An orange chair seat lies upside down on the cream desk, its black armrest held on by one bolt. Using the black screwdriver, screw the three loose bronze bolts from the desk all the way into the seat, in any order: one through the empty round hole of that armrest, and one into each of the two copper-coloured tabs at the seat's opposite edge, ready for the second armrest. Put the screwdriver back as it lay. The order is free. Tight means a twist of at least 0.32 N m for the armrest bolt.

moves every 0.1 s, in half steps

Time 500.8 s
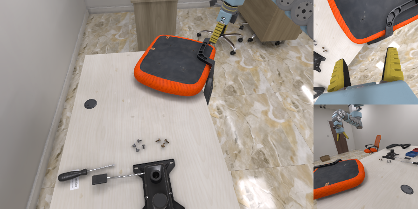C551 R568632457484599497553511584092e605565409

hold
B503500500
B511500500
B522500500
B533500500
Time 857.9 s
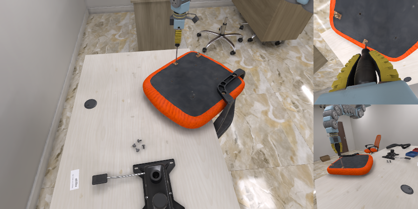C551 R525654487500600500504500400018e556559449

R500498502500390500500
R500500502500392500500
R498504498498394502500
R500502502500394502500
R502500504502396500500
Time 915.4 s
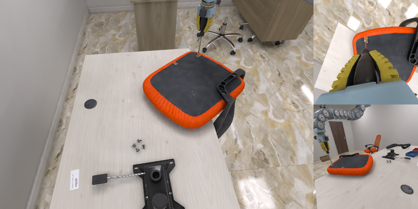C551 R562650506500600500580500440018e586562460

R502504500
hold
hold
R502502500
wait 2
R502502502
hold
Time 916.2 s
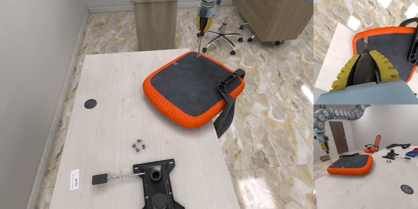C551 R562650506499600500580500440018e586562460

R502504500
hold
hold
R502502500
hold
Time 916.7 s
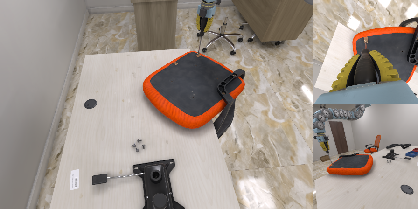C551 R562650506500600500580500440018e586562460

hold
R502502502
hold
R502504502502502498500
R502504502502516498500
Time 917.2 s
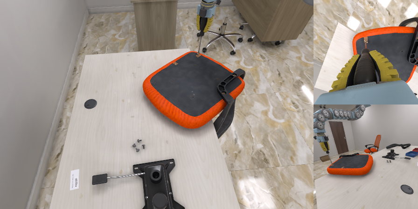C551 R562650506500600500579500438018e586562460

R504504502500522500500
R504504500500490500500
R502504500502460500500
R502498502502480498500
R502498502500512498500
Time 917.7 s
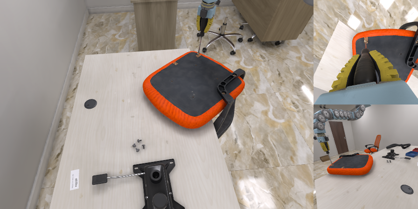C551 R562651506499600500583500444018e586563460

R500498502500516498500
hold
R502498500
hold
hold
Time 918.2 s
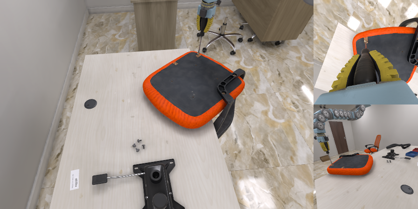C551 R562650506499600500580500440018e586562460

R502504500
R500504500502508498500
R502504500500546498500
R502504500500588498500e485478508
R502504500500606498500
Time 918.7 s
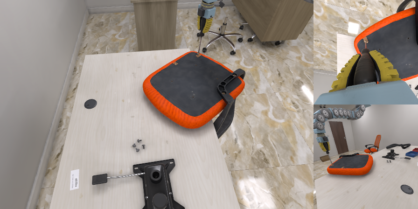C551 R562651506499600499545500411018e585560461

R502504498502612498500
R502504496502614498500
R502504498500614498500
R500504496500614498500
R499504494502614498500
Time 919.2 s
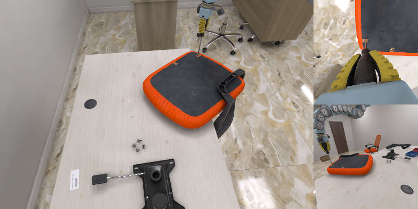C551 R562651506500600500441500419018e580554462

R500504496500614498500
R500504496500614498500
R500504496500614500500
R500504496500614500500
R500504496500614500500
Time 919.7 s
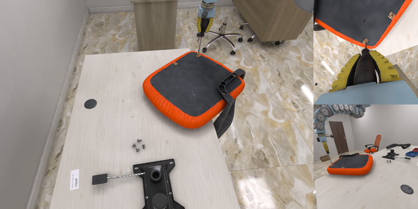C551 R562651506500600500400500505018e575553460

R498504496500612498500
R498504498498612500500
R500504498498614500500
R500504498500612500500
R500504496500610498500
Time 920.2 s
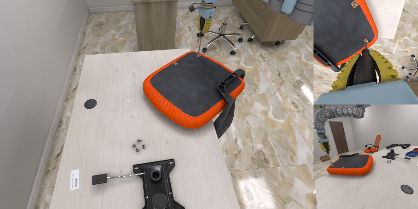C551 R562651506500600500468500595018e572561455

R500504498500608500500
R500504498500604500500
R500504498500604498500
R500504498500604498500
R500504498498582500500
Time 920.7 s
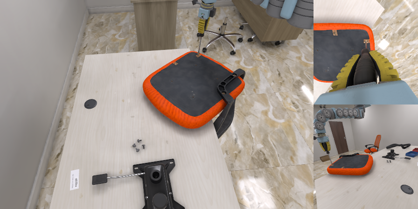C551 R561651506500600501555500583018e572564453

R500504498498540498500
R500504498500512498500
hold
hold
R502500498500486500500
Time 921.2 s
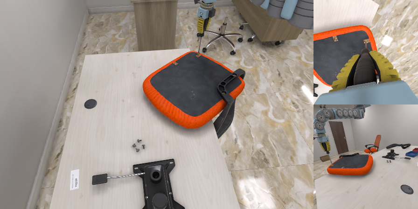C551 R561651506500600500569500572018e572564453

R500496498500474498500
R498492498500480498500
R500492500498486498500
R500496500498454500500
R500498500500414500500e498490502
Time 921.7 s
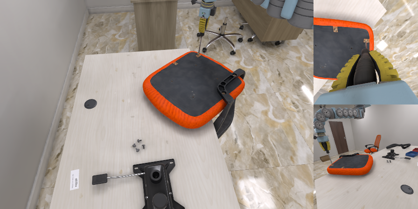C551 R562650506500600500539500592018e572563454

R498500500500398500500
R498498502500394500500
R500498502500392500500e503476512
R502500500500392500500
R502500500500390500500
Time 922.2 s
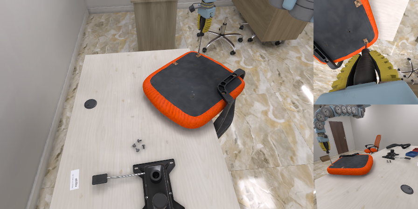C551 R562650506500600500441500581018e572558456

R500498500498390500500
R500496502498390500500
R502498500500390500500
R502500500498390500500
R500496502498388502500
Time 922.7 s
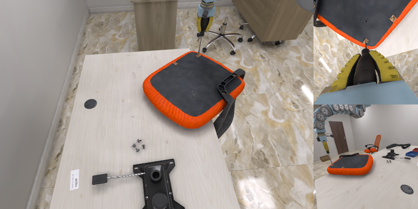C551 R562650506501600500401501487018e575553460

R498498502500390502500
R498498502500390502500
R500500500498390500500
R502500502500390500500
R500498502500390502500
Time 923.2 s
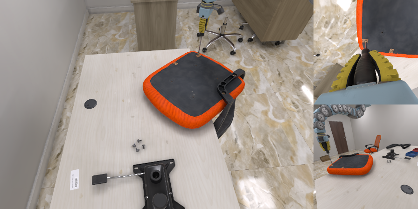C551 R562650506501600500454500411018e579553462

R500498502500388502500
R500500502500390500500
R500504498498390500500
R500504498498390502500
R500502500500394502500
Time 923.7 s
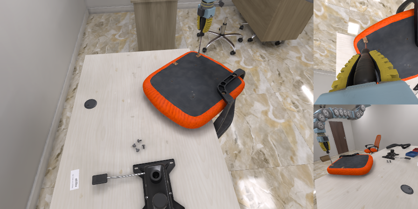C551 R562650506500600500556499417018e585560460

R500500502500428500500
R500504498500472500500
hold
hold
R498500502500500500500
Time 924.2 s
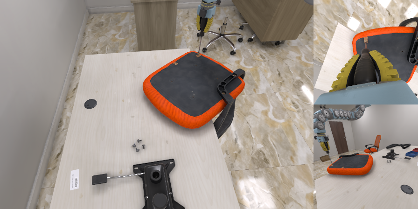C551 R562650506500600500580500439018e586562459

hold
R498502502
hold
R500504500
R500504500
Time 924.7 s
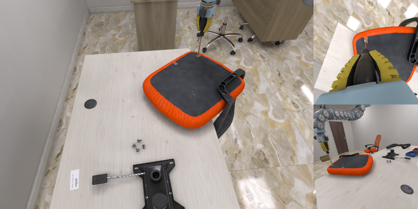C551 R561650506500600499580500439018e585563459

hold
hold
R500502500
R502500500
hold
R502502502
